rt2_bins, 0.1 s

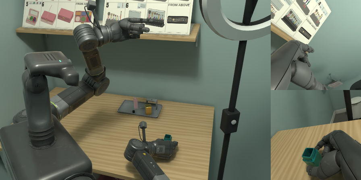R 556 65 836, 69 53 -50, 61 -79 0, 26, tips 15 18 125, 15 76 125, 6 43 74, -10 40 66, -21 39 60. L 488 101 1380, 69 -73 0, -73 -69 1, 72, tips 15 12 123, 15 -106 124, 6 -44 75, -10 -40 66, -21 -39 60. Base. Camera -54 -581 1616, 49 72 -49, 81 -59 -5

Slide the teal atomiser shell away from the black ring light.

0 129 128 127 128 128 128 204 128 129 128 128 127 128 128 128 128 128 128 128 128 128 128 128 128 128 128 128 128 64 128 128 128 128 128 128 128 128 128 128 128 128 128 128 128 128 128 128
